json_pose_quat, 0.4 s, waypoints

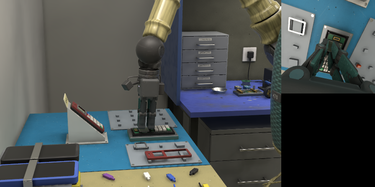R 607 -38 49, 5 0 -100, 3 -100 0, 11. Camera 753 1124 440, -11 -96 -25, -99 11 0
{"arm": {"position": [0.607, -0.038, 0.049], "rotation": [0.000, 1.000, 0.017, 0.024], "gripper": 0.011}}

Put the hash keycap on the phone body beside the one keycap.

{"arm": {"position": [0.606, -0.038, 0.044], "rotation": [0.001, 1.000, 0.016, 0.024], "gripper": 0.006}}
